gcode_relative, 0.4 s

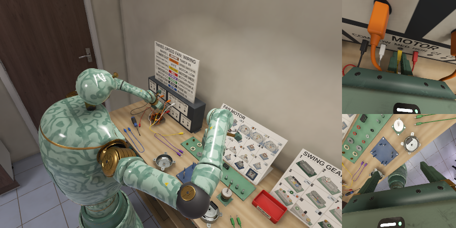R 400 -402 311, 0 1 -100, -47 -88 -1, 110. L 664 285 57, 64 -1 -77, 0 -100 1, 11. Base. Camera -72 -697 932, 51 61 -60, 79 -62 4

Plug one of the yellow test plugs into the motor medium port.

T2 G91 G1 X5.4 Y-0.1 Z-1.6 A0.0 B0.0 C0.0 S0.5
